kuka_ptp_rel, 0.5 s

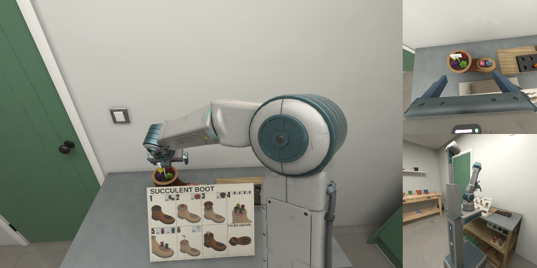R joints 6 19 48 110 127 -43 74, 541 241 349, 53 -1 -85, -1 -100 1, 110. Torso joints 591. Base. Camera 12 146 822, 83 -4 -55, -5 -100 0

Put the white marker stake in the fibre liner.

PTP_REL {A1 0.23, A2 -0.51, A3 0.13, A4 0.48, A5 0.32, A6 0.23, A7 -0.06}
